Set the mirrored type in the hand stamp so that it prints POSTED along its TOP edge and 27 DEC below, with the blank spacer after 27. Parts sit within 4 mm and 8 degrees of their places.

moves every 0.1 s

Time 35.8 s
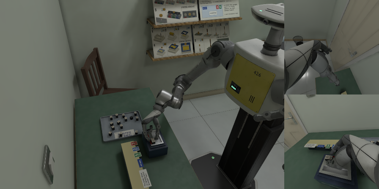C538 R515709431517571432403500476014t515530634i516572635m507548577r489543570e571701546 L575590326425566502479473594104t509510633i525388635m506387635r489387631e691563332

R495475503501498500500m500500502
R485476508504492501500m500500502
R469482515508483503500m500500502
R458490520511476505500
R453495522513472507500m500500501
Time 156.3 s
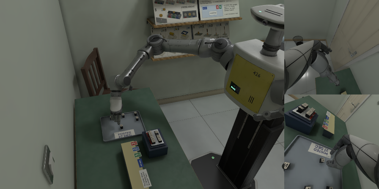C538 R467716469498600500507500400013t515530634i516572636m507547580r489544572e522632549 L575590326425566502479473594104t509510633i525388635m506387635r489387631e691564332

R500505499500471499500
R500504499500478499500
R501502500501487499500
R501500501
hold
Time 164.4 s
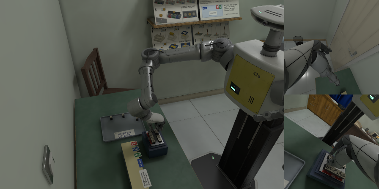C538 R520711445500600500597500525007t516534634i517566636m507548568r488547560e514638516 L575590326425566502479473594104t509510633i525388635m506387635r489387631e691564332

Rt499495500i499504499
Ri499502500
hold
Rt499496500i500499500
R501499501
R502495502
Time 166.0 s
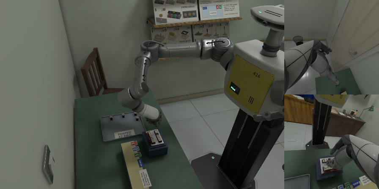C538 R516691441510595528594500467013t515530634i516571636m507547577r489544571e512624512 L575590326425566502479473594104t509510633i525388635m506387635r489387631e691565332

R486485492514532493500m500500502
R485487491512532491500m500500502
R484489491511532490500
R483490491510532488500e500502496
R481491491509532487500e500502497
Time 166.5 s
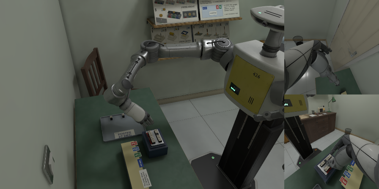C538 R509684437540585534565500424012t515530634i516571636m507546580r489544571e512623510 L575590326425566502479473594104t509510633i525388635m506387635r489387631e691565332

R480494491507530487500e500505497
R481496491506528488500e500510499
R482497491504524490500e501513501
R484499492502518492500e502515500
R489500495500512495500
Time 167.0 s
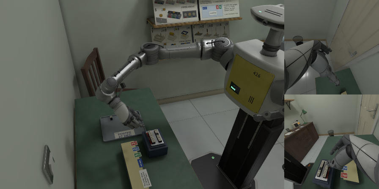C538 R500681431570570516522501402012t515530634i516571636m507546580r489544571e512627510 L575590326425566502479473594104t509510633i525388635m506387635r489387631e691564332

R496500498500506497500
hold
hold
hold
hold
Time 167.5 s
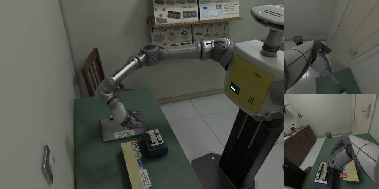C538 R499681429574567511514500401012t515530634i516571636m507546580r489544571e512629510 L575590326425566502479473594104t509510633i525388635m506387635r489387631e691565332

hold
hold
hold
hold
hold
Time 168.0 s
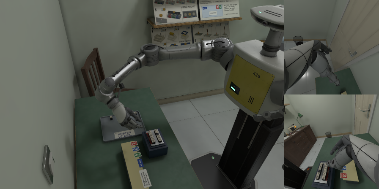C538 R499681429574567511515500401012t515530634i516571636m507546580r489544571e512629510 L575590326425566502479473594104t509510633i525388635m506387635r489387631e691565332

done
